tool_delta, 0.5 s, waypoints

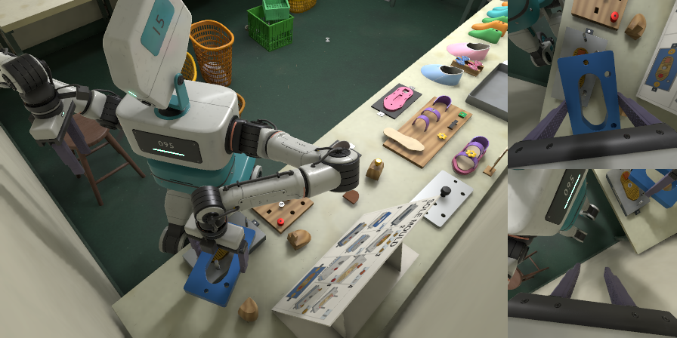R -463 646 571, 0 100 0, 7 0 -100, 57. L -114 839 383, 0 100 0, 93 0 -36, 114. Base. Camera 954, -3 77 63, 100 4 0

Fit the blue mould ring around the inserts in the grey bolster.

R500499500500500500500 L575466505500501551490 B500500500
